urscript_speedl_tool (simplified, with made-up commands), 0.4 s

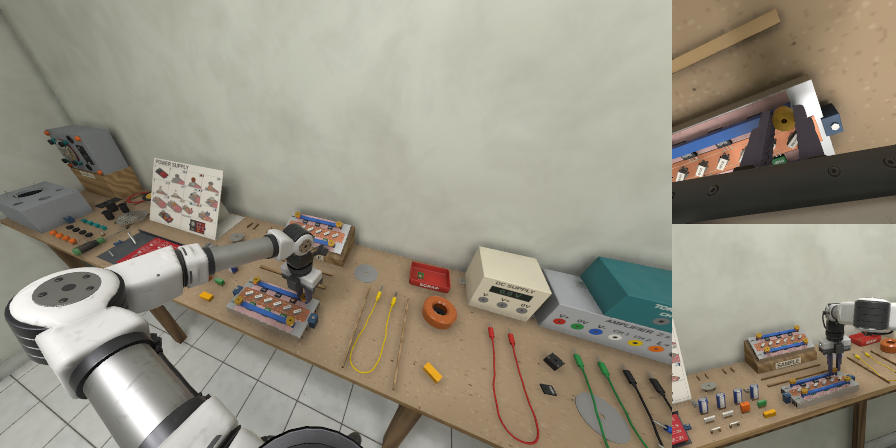R -96 580 422, 0 100 -1, 86 0 -51, 22. Base. Camera 637, 0 59 81, 100 0 0

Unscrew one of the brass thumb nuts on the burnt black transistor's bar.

speedl(in_tool([0.000, 0.001, 0.000, 0.00, 0.01, -2.02]), a=5)
rq_move(254)
set_base([0.000, 0.000, 0.000])
